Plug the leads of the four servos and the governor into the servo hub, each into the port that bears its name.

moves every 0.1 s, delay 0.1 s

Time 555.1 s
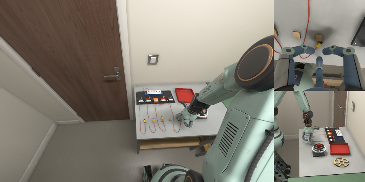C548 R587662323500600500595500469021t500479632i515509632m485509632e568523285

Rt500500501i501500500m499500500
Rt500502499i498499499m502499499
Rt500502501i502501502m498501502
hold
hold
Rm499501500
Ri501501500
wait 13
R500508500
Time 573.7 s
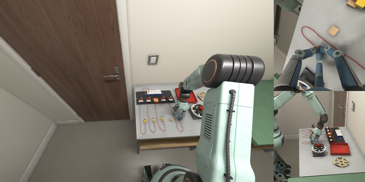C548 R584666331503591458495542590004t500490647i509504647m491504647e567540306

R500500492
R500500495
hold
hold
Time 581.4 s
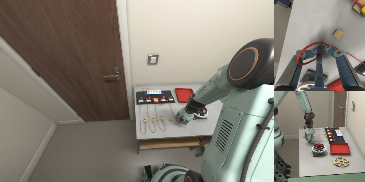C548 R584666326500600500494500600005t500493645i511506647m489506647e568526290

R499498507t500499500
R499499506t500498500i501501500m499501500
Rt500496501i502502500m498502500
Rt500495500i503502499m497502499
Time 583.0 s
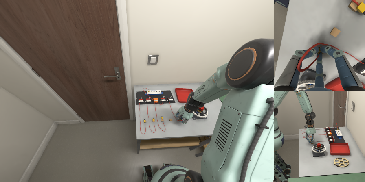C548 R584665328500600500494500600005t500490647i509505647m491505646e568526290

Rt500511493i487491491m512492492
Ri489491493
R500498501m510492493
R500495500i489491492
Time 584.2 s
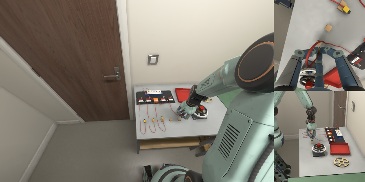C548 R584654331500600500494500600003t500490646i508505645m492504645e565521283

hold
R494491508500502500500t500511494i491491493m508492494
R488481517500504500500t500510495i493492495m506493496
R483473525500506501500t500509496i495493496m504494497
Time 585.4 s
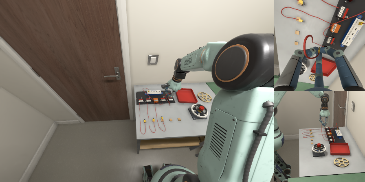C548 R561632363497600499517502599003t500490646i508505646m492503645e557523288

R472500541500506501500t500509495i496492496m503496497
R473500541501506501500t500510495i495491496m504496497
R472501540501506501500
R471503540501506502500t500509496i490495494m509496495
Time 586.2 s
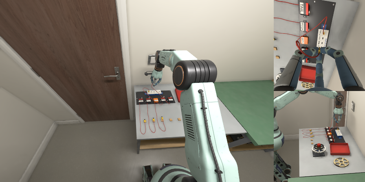C548 R538638396495600498533503594003t500490646i508506646m492504645e548548312

R497531505
R500524500t500507496i492494495m507496496
R500518499t500506497i494495496m506497497
R500512500
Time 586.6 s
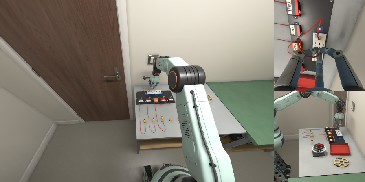C548 R536651398494600499535503594003t500490646i508506646m492504645e546557318

R500508500
R501504500
hold
hold
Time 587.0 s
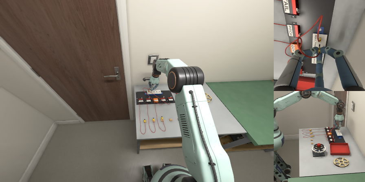C548 R536654398494600499535503594003t500490646i508506646m492504645e546558318

hold
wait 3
R500505500499500500500
R501511501498500501500
R501511501498501501500
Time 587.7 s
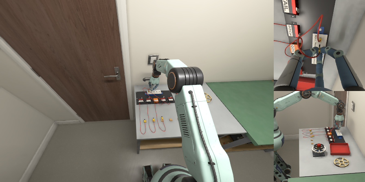C548 R536655399494600498535504594003t500490646i508506646m492504645e546559319

R500508500
R500504500500500500500
hold
hold
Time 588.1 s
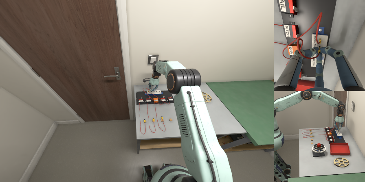C548 R536658399493600497536505593003t500490646i508506646m492504645e547562320

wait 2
R500502500
R500503500
R500504500
R500504500
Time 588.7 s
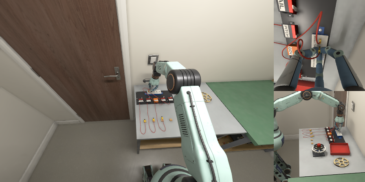C548 R536659399493600497536505593003t500490646i508506646m492504645e547562320

R500504500
R500504500
Rt500507497i492494496m507496496
Rt500508496i491494495m508495495
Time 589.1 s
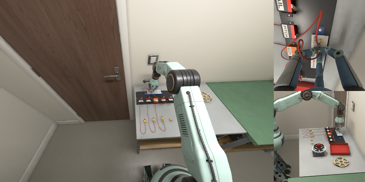C548 R536660399493600497536505593003t500490646i508506646m492504645e546563321

Rt500509496m509495495
hold
Ri491493494
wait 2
Rt500513493i486490490m514492491
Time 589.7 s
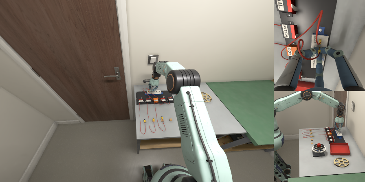C548 R536660399493600497536505593002t500491646i508506646m493504645e547563321

Rt500516491i481488487m518490488
Rt500516490m518490487
Rt500516490
R500504500i482487487
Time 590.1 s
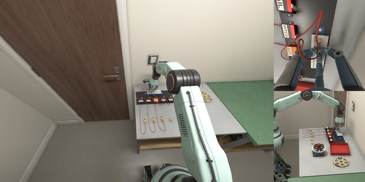C548 R536660399493600497536505593001t500491646i507506645m493504645e546563321

R500505500
R499506500
R499507500
hold
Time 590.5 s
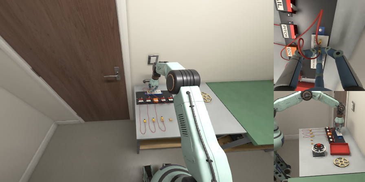C548 R536660399493600497536505593001t500491646i507506645m494504644e546563321

hold
hold
R500503500
R500500500
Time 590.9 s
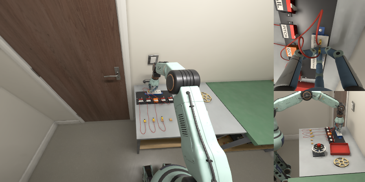C548 R536660399493600497536505593001t500491646i507506645m494504644e546563321

hold
hold
Rt500510495i488491492m510494494
Rt500503498i496497497m504498498
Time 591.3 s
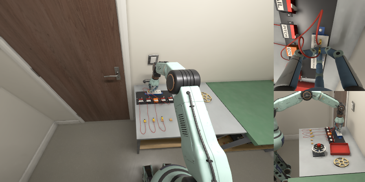C548 R536660399493600497536505593001t500491646i507506645m494504644e547563321

Rt500499500i501500500m499500500
Rt500497500i503501500m498501500
Ri502501500m498501500
hold
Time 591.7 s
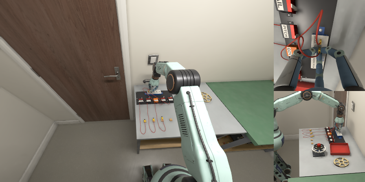C548 R536660399493600497536505593006t500488646i509507646m492505645e547563321

hold
hold
hold
hold
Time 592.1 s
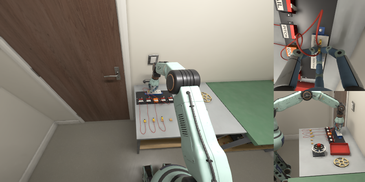C548 R536661398493600497536505593008t500487646i510507646m491505645e547563321

R500499500500499500500
R499494500501493499500
R499490501501487498500
R499492500501485498500t500499500i501500500m499501500
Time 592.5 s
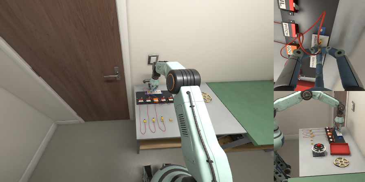C548 R536659399494600497529504596008t500487646i510507646m491505645e546562320

R499496500501486498500t500498500i502500500
R499497501502487498500m498502501
R499496501502487498500i502501501m497502502
R499496500501487498500
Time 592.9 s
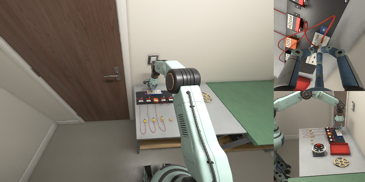C548 R536657399498600499508501600011t500486646i512507646m489506645e545561319

R499497500501488498500t500499501m498501501
R499499500501493499500i501500500
Ri501500500
hold
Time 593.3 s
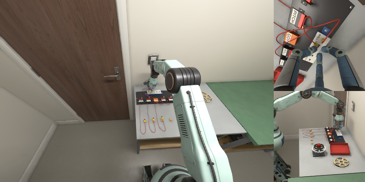C548 R536655399500600500494500600014t500485647i513508646m487508647e544559319

hold
hold
hold
hold
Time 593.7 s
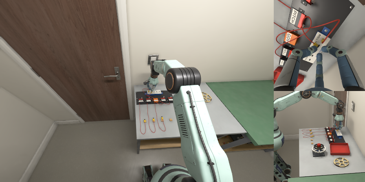C548 R536656399500600500494500600015t500485647i513508646m487508647e544559319

hold
hold
hold
hold
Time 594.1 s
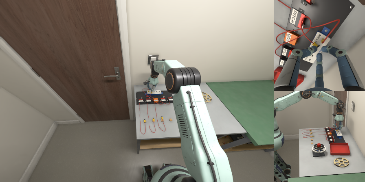C548 R536656399500600500494500600015t500485647i513508646m487508647e544559319

hold
hold
hold
hold
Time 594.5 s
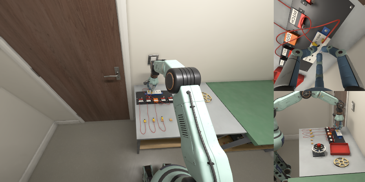C548 R536656399500600500494500600015t500485647i513508646m487508647e544559319

hold
hold
hold
R500491500500497500500
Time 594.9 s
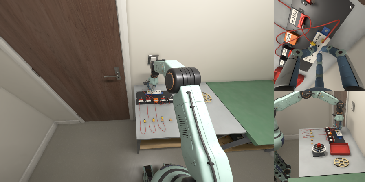C548 R536656399500600500494500600015t500485647i513508646m487508647e544559319

R500482500500494500500
R500482499500489500500
R500486498500485500500
R500488498500483500500
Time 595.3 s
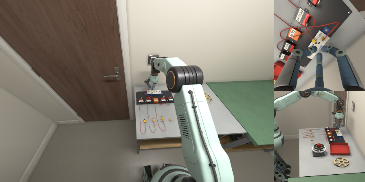C548 R536649399500600500482500598015t500485647i513508646m487508647e544557317

R501488497500482500500
R501489496499483500500
R500490495499483500500
R500491495500483500500
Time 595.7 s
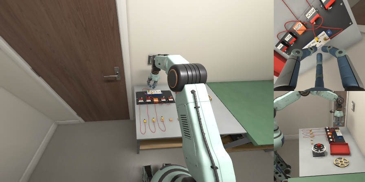C548 R536644397500600500457500590015t500485647i513508646m487508647e545554316

R500492496500483500500
R501494496500483500500
R500494497500482500500
R500494497500482500500
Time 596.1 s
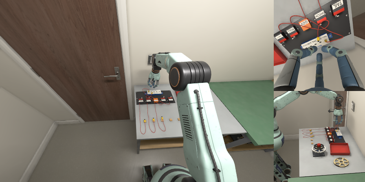C548 R536641395500600500434500575015t500485647i513508646m487508647e545550314

R500495497500483500500
R501495497500483500500
R501495496500483500500
R500494496500483500500
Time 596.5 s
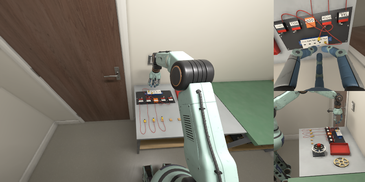C548 R536639394500600500417500555015t500485647i513508646m487508647e545548312

R500494497500483500500
R500496498500486500500
R500497498500490500500
R500498499500494500500
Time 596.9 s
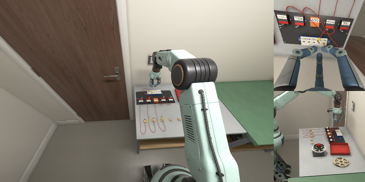C548 R536636393500600500406500534015t500485647i513508646m487508647e545546311

R500499499500496500500
hold
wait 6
Rt500497501i503502501m497502501
Rt500481505i517509505m483510505
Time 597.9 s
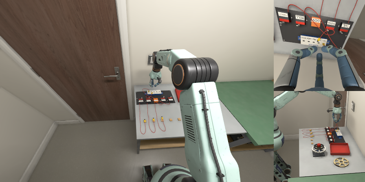C548 R536636392500600500405500530015t500485647i513508646m487508647e545545310

Rt500459506i537521506m462521506
Rt500447500i549528500m450528500
Rt500454495i542524495m458524495
Rt500470493
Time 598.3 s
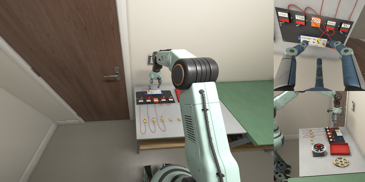C548 R536636392500600500405500530090t500446653i545526653m454526653e545545310

Rt500486496
hold
Ri502501499
Rt500507500i495498499m504498499
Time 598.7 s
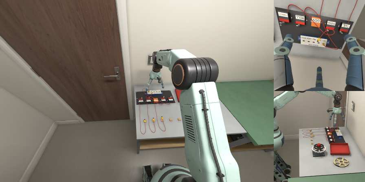C548 R536636392500600500405500530142t500417647i570540647m430540647e545545310

Rt500514500i490494500m510495500
Ri490494500m510495500
Rt500509500i490494500m509495500
Rt500506500i490494500m509494500
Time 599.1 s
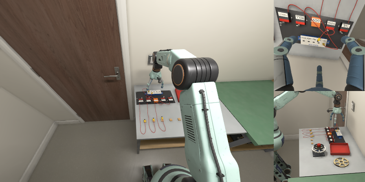C548 R536636392500600500405500530126t500429647i561535647m439536647e545545310

Rt500505500i490494500m509494500
Rt500505500i490494500m509494500
Rt500507500i490494500m509495500
Rt500508500i490494500m509495500
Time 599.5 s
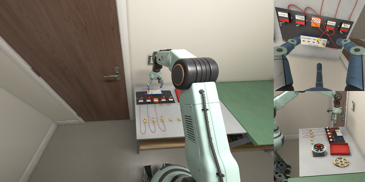C548 R536636392500600500405500530104t500436647i550528647m449529647e545545310

Rt500508500i490494498m510495500
Rt500508500i490494494m510494497
Rt500508500i489494490m510494493
Rt500509499i489494488m510494488
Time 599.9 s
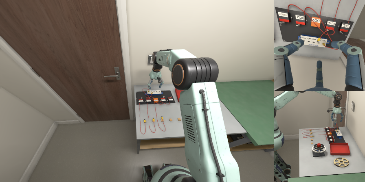C548 R536636392500600500405500530079t500446647i537521645m460523646e545545310

Rt500511495i490495491m510494488
Rt500512491i491495495m509495492
Rt500512489i492495499m509495497
Rt500513490i496497500m510495499
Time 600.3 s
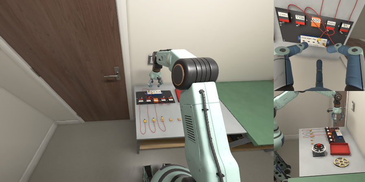C548 R536636392500600500405500530050t500460642i524514633m473515633e545545310

Ri496498500m505497500
Rt500507498i496498500m505497500
Rt500505500i496498500m503498500
Rt500505500
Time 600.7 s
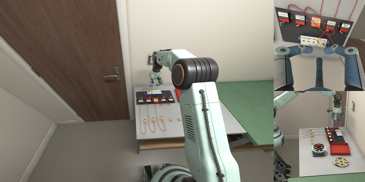C548 R536636392500600500405500530031t500473633i519511633m481511633e545545310

Rt500504500
Rt500503499i499499499m501499499
Rt500504498i496498497m504498497
Rt500501499i499499499m501499499
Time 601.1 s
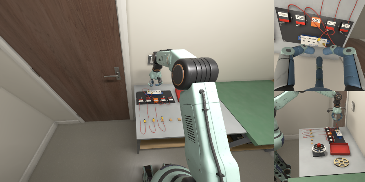C548 R536636392500600500405500530024t500478633i516509633m484509633e545545310

Rt500502499i497498499m503498499
Rt500500501i501500501m499500501
Rt500502499i498499499m502499499
Rt500501501i502502501m498502501
Rt500501501
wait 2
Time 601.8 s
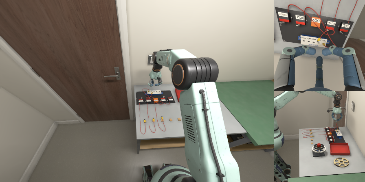C548 R536636392500600500405500530019t500481632i515509631m485509631e545545310

Ri501500501m499500501
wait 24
R500501501
R499503503
R499505503
R499508502
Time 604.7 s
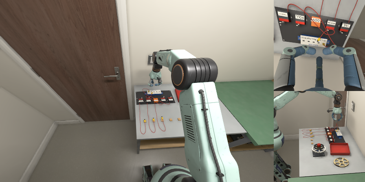C548 R536637393500600500405500530021t500481633i516509633m484509633e545546311

R500512501
R500515501
R500518500
R500520500
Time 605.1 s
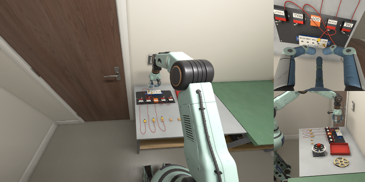C548 R536642394500600500405500530021t500481633i516509633m484509633e545548312

R500522500
R500522500
R500517500
R500512500
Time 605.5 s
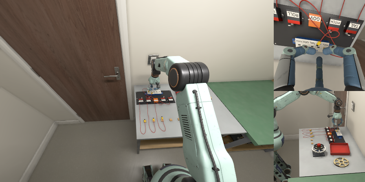C548 R536651393500600500405500530021t500481633i516509633m484509633e545552315

R500509500
R500505500
R500502500
hold
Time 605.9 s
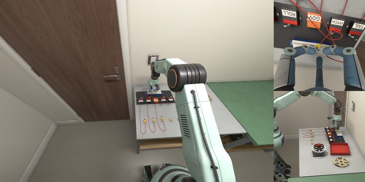C548 R536655393500600500405500530021t500481633i516509633m484509633e544554316

hold
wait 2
R500504500500505500500
R500509500500509500500
R500514499500510500500
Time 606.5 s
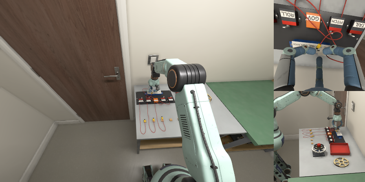C548 R536656394500600500406500534021t500481633i516509633m484509633e544554316

R500515499500510500500
R499513500500507500500
R500510500500503500500
R500507499500501500500
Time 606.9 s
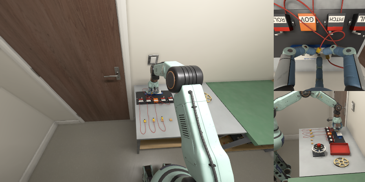C548 R536662393500600500411500545021t500481633i516509633m484509633e544557317

R500504499
hold
hold
hold
R500501501
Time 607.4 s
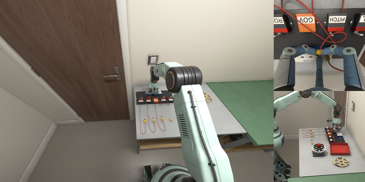C548 R536664393500600500411500546021t500481633i516509633m484509633e544558318

R500503500
R500504500
R500504500
R500504500
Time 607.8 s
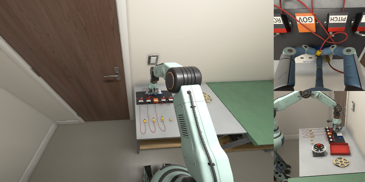C548 R536665393500600500411500546021t500481633i516509633m484509633e544558318

R500500500
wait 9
R500501500
Rm500500501
hold
hold
Rt500505500i496498500m504498501
Rm504498500
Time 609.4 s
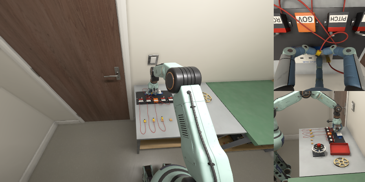C548 R536665393500600500411500546021t500481633i516509633m484509632e544558318

Rt500505500i495497500m504498500
Rt500505500i498499500m504498500
R500500500t500499500i500500499m504498501
hold
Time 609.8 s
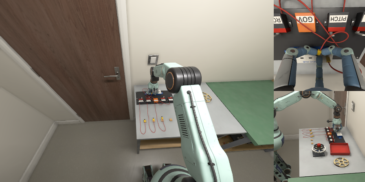C548 R536665393500600500411500546012t500486633i513508633m488507632e544558318

Rt500503498i496497498m501499499
Rt500505497i494496497m503498497
hold
hold
